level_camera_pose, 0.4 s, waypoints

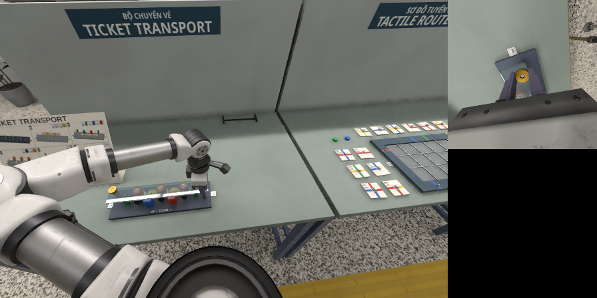R -77 563 348, 0 100 0, 2 0 -100, 25. Base. Camera 1473, 0 72 69, 100 0 0
R481641337500600500502500400025 B500500500

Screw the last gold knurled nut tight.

R481641337500600499420499440000 B501500500
